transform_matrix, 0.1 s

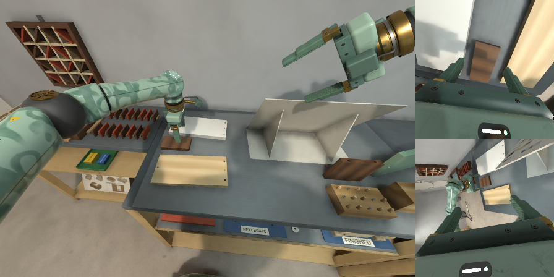R 520 -180 373, 28 68 -68, 0 -71 -71, 110. L 617 160 94, 1 -1 -100, -100 -2 -1, 88. Base. Head 5 46. Camera 166 6 526, 70 6 -72, 8 -100 0
right matrix: 0.959 -0.005 0.282 0.520 -0.203 -0.708 0.677 -0.180 0.197 -0.707 -0.680 0.373; gripper: 0.110
left matrix: 0.015 -1.000 0.009 0.617 -1.000 -0.015 -0.010 0.160 0.010 -0.009 -1.000 0.094; gripper: 0.088
base: 0.000 0.000 0.000
head: 0.081 0.798

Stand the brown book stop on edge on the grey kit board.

right matrix: 0.959 -0.005 0.283 0.520 -0.203 -0.708 0.677 -0.180 0.197 -0.706 -0.680 0.373
left matrix: 0.011 -1.000 0.009 0.617 -1.000 -0.011 -0.010 0.159 0.010 -0.009 -1.000 0.090
